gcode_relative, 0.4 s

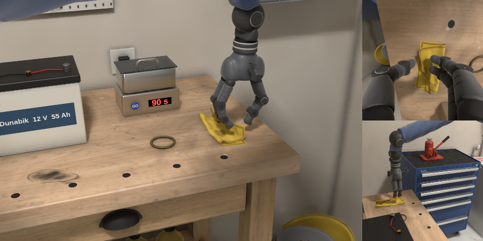R 921 -179 52, -4 5 -100, -67 74 6, 34, tips 0 -29 177, 15 28 178, -15 28 178. Camera -76 -536 546, 80 42 -43, 46 -89 -2

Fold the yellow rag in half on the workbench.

G91 G1 X-9.7 Y-8.6 Z-20.3 A0.2 B0.0 C5.0 S24.6
M100 (thumb) 0.0 4.1 -0.6
M100 (index) 0.0 -4.1 -0.1
M100 (middle) 0.0 -4.1 -0.1
